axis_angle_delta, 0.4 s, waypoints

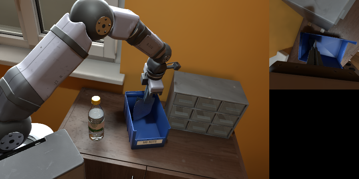R 152 -514 140, 19 -11 -98, -88 42 -22, 2. Camera -328 -14 738, 59 -52 -62, -59 -80 10

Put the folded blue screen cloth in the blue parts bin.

position: -6.6 3.3 -6.7; rotation: -0.46 -0.89 0.00 12.4; gripper: 0.4
